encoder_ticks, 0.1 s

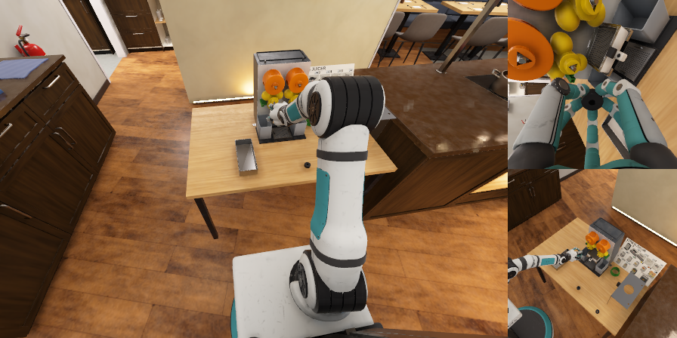R joints 6 32 101 -23 -9 -129, 809 -61 241, 83 -2 -56, -47 53 -71, 27, tips 0 -22 145, 21 -7 146, 12 17 146, -13 18 146, -20 -7 146. Torso joints 603. Base. Head -9 52. Camera 18 175 823, 61 -9 -78, -15 -99 0
2116,2411,3196,1785,1941,585,27,0,-22,145,21,-7,146,12,17,146,-13,18,146,-20,-7,146,603,0,0,2048,1950,2634

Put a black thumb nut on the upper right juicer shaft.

2176,2403,3222,1774,1806,452,12,0,-2,133,-7,-2,128,-6,-7,126,3,-5,129,8,2,127,603,0,0,2048,1951,2635
